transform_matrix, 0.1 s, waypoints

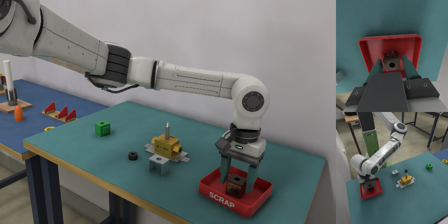R 803 -203 38, 0 0 -100, 4 -100 0, 56. Camera 183 -419 460, 76 54 -36, 59 -81 5
matrix: 0.999 0.043 -0.001 0.803 0.043 -0.999 0.001 -0.203 -0.001 -0.001 -1.000 0.038; gripper: 0.056

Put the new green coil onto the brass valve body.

matrix: 0.999 0.045 -0.001 0.803 0.045 -0.999 -0.002 -0.203 -0.001 0.002 -1.000 0.058; gripper: 0.060
